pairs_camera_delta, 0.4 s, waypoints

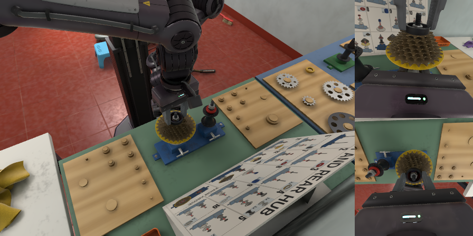R -5 -6 595, 0 61 79, -84 43 -33, 43. L -6 43 664, 24 88 -41, -97 20 -15, 24. Base. Camera 653, 0 -61 -80

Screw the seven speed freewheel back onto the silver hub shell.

R: position x=+0 y=+0 z=+0 rotation rx=+0.2 ry=+0.3 rz=+0.5 grip=+11 | L: position x=+0 y=+0 z=+0 rotation rx=-0.1 ry=+0.0 rz=+0.0 grip=-23 | base forward=+0 left=+0 turn_left=+0.0
